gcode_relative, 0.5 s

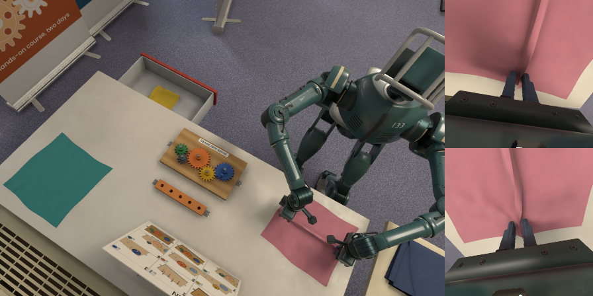R 548 -131 814, 4 0 -100, 100 -6 4, 16. L 576 112 814, -3 -1 -100, -100 5 3, 15. Base. Camera 934 -277 1955, -40 -17 -90, -51 86 6

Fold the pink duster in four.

T1 G91 G1 X6.0 Y-0.7 Z-0.2 A0.0 B0.0 C0.0 S5.7
T2 G91 G1 X-2.6 Y0.0 Z-0.1 A0.1 B0.0 C0.0 S6.2
